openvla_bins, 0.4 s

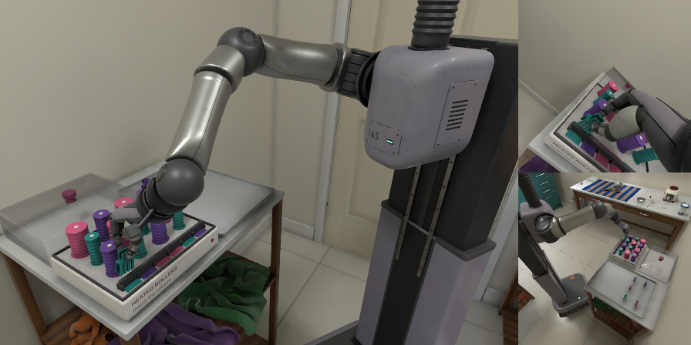R -241 140 600, -20 90 39, -83 -37 42, 3, tips 13 28 104, 14 49 105, 5 38 53, -8 36 47. Base. Camera 521, 1 -89 -45

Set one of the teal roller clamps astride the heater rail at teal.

128 128 128 128 128 128 0 128 128 128 128 128 128 128 128 128 128 128 128 128 128 128
